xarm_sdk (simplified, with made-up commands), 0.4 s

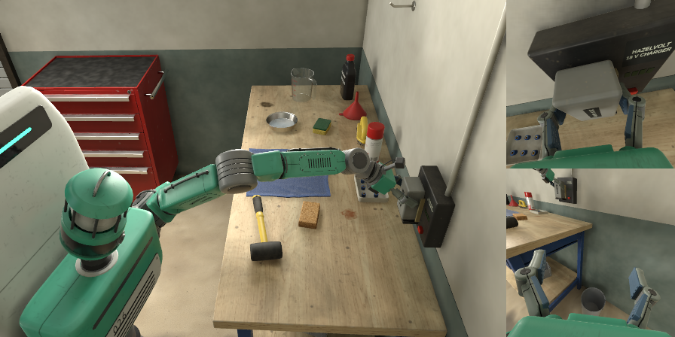R 435 -237 96, 71 69 -13, 68 -72 -12, 116. L 784 485 231, 82 18 -55, 21 -98 0, 74. Base. Camera 631 -529 1057, -25 76 -61, 96 28 -4
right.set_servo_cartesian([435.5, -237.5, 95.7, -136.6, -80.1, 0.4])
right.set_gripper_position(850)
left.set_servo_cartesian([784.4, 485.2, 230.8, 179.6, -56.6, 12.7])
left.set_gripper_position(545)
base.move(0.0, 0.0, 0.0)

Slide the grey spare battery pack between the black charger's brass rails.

right.set_servo_cartesian([435.1, -237.8, 95.9, -136.6, -80.2, 0.4])
left.set_servo_cartesian([783.2, 485.1, 236.2, 179.1, -55.8, 13.5])
left.set_gripper_position(473)
